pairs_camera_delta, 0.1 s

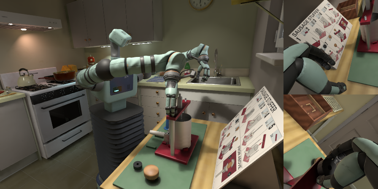R 116 62 578, 6 96 28, -38 28 -88, 30, tips 12 17 105, 18 60 105, 4 60 105. L 353 -93 921, -27 95 18, -27 -25 93, 39, tips 13 -13 104, 18 -65 106, 4 -65 105. Base. Camera 448, -6 -96 -28

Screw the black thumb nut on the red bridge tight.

R: position x=-1 y=+0 z=-1 rotation rx=-1.1 ry=-22.8 rz=-6.5 grip=+3 thumb thumb_x=-1 thumb_y=-1 thumb_z=+0 index index_x=+0 index_y=+2 index_z=+0 middle middle_x=+0 middle_y=+3 middle_z=+0 | L: position x=-1 y=+0 z=+0 grip=+1 thumb thumb_x=+0 thumb_y=+0 thumb_z=+0 index index_x=+0 index_y=-1 index_z=+0 middle middle_x=+0 middle_y=-1 middle_z=+0 | base forward=+0 left=+0 turn_left=+0.0
